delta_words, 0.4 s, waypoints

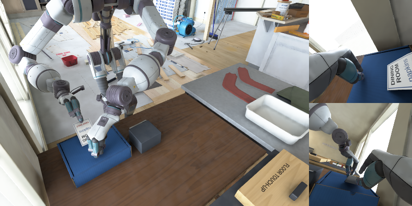R -325 594 625, 51 58 -63, 19 -80 -57, 6, tips 21 39 153, 24 77 155, 9 54 93. L -214 637 479, -9 97 -22, 35 24 91, 0, tips 21 -46 153, 25 -70 155, 8 -54 93. Base. Camera 736, 2 61 79, 100 -3 0

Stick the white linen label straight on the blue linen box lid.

R left 12 up 12 away 13 open 1t500500500i500500500m500500500 L right 1 down 5 near 1 tipaway 0t498502501i500500500m500500500 B500500500
